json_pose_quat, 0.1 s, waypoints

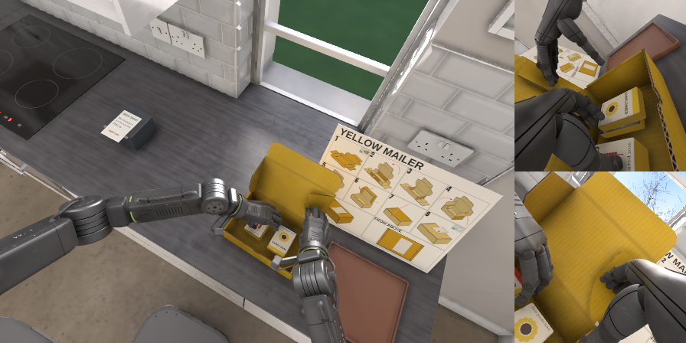R 553 -245 123, 34 7 -94, 92 19 35, 81, tips 12 -11 103, 18 89 104, 4 88 105, -10 88 103, -23 86 87. L 529 -140 58, 9 -23 -97, -33 91 -25, 49, tips 13 -9 104, 18 -70 105, 3 -71 105, -11 -71 102, -23 -73 91. Base. Camera 263 -199 844, 47 17 -87, 43 -90 5
{"right": {"position": [0.553, -0.245, 0.123], "rotation": [0.109, 0.623, 0.762, 0.138], "gripper": 0.081, "thumb": [0.012, -0.011, 0.103], "index": [0.018, 0.089, 0.104], "middle": [0.004, 0.088, 0.105], "ring": [-0.010, 0.088, 0.103], "little": [-0.023, 0.086, 0.087]}, "left": {"position": [0.529, -0.140, 0.058], "rotation": [0.022, -0.173, 0.977, -0.122], "gripper": 0.049, "thumb": [0.013, -0.009, 0.104], "index": [0.018, -0.070, 0.105], "middle": [0.003, -0.071, 0.105], "ring": [-0.011, -0.071, 0.102], "little": [-0.023, -0.073, 0.091]}, "base": [0.000, 0.000, 0.000]}

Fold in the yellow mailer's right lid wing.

{"right": {"position": [0.559, -0.246, 0.122], "rotation": [0.113, 0.635, 0.752, 0.136], "thumb": [0.013, -0.010, 0.104], "index": [0.018, 0.090, 0.104], "middle": [0.004, 0.091, 0.105], "ring": [-0.011, 0.091, 0.101], "little": [-0.024, 0.087, 0.086]}, "left": {"position": [0.529, -0.141, 0.051], "rotation": [0.023, -0.175, 0.976, -0.128], "gripper": 0.053, "thumb": [0.011, -0.004, 0.104]}}
